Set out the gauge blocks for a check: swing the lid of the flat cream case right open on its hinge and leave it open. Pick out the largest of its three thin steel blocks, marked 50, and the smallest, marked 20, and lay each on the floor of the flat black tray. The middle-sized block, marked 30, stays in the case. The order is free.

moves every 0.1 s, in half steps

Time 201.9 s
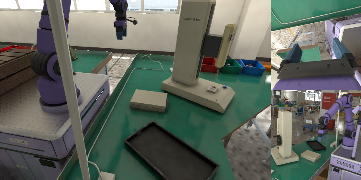C531 R478563530501600500480500402094e434459452

R497498500
R510508490504494502500
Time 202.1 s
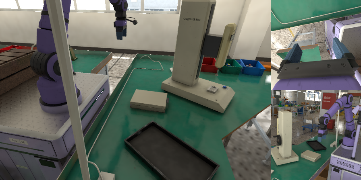C531 R478563530500600500481500402094e434459452

R530526473508484504495
R543540457513476508500
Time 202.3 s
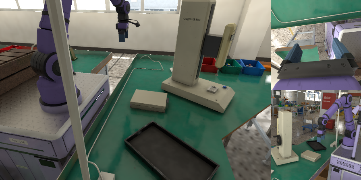C531 R483567526498600504488503401089e436459451

R551548451514472509494
R556550448514470509500
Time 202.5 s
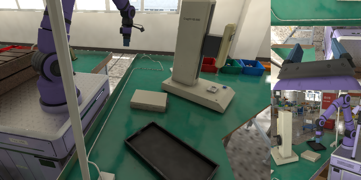C531 R489573520494599509499509400087e441459449

R556550448516470511497
R554550449517470510500
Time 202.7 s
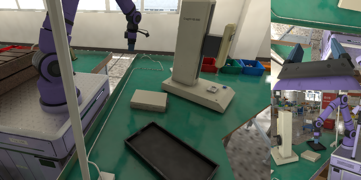C531 R495578515488598514510515402084e448461447

R556550448517470510500
R555550446516470511500
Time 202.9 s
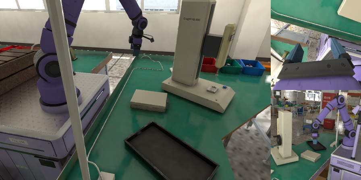C531 R501584509482597518521522405084e456463444

R556550448516470511495
R556550448516470508500
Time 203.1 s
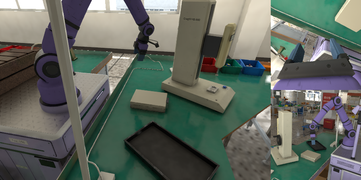C531 R508590503476595522530528409079e466467441

R551548449516470508497
R553550447516468511500
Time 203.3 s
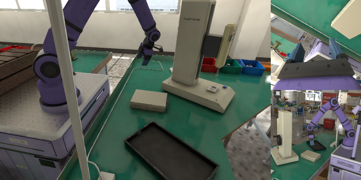C531 R514596497470592524540535415076e475472437

R553550447516470511497
R555550446516470511500
